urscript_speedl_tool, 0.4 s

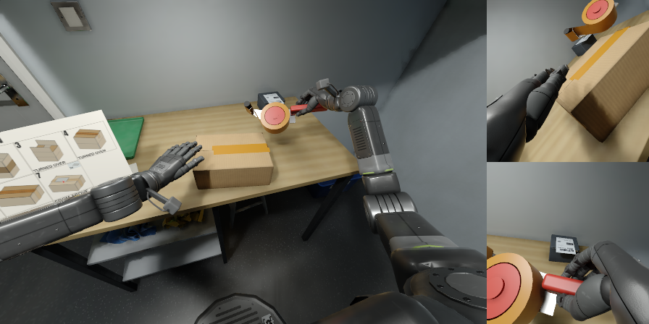R 214 361 620, -47 83 28, 7 -29 96, 14, tips 13 31 124, 20 61 125, 4 58 124, -12 55 119, -27 56 108. L -167 443 357, 14 91 40, -30 42 -86, 29, tips 55 -104 75, 27 -144 97, 4 -153 102, -18 -145 98, -40 -123 85. Base. Head -17 43. Camera 549, 1 72 69, 100 -1 0

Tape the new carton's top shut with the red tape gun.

speedl(in_tool([-0.074, 0.029, 0.085, 0.20, 0.19, 0.67]), a=5) # right
rq_move(254) # right
set_thumb([0.000, 0.000, 0.000]) # right
set_index([0.000, 0.000, 0.000]) # right
set_middle([0.000, 0.000, 0.000]) # right
set_ring([0.000, 0.000, 0.000]) # right
set_little([0.000, 0.000, 0.000]) # right
speedl(in_tool([0.000, 0.000, 0.000, 0.00, 0.00, 0.00]), a=5) # left
rq_move(178) # left
set_thumb([0.000, 0.000, 0.000]) # left
set_index([0.000, 0.000, 0.000]) # left
set_middle([0.000, 0.000, 0.000]) # left
set_ring([0.000, 0.000, 0.000]) # left
set_little([0.000, 0.000, 0.000]) # left
set_base([0.000, 0.000, 0.000])
set_head([0.00, 0.00])
